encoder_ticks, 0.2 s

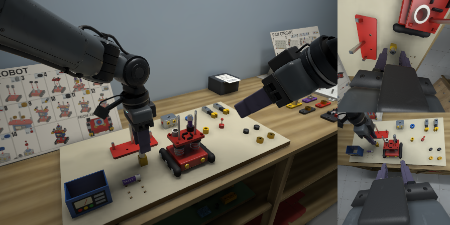R joints -52 23 -54 111 40 -6 -9, 74 -44 253, 65 27 -71, 38 -92 0, 38. L joints -10 22 -36 86 -27 -61 -15, 243 153 92, 0 -3 -100, -98 -18 1, 36. Torso joints 759. Base. Camera -219 195 430, 85 -23 -47, -28 -96 -4
1453,2310,1438,3315,2506,1984,1945,38,1936,2300,1633,3031,1741,1349,1880,36,759,0,0,2048

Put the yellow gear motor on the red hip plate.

1453,2310,1438,3315,2506,1982,1945,38,1947,2302,1613,3015,1764,1349,1875,36,759,0,0,2048
